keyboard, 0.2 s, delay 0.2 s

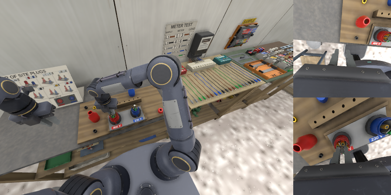R -219 541 308, 1 100 0, 100 -1 0, 11. L -432 429 189, 0 100 1, 94 0 35, 21. Base. Camera 678, 0 78 62, 100 0 0

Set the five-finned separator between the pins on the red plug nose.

R> z15
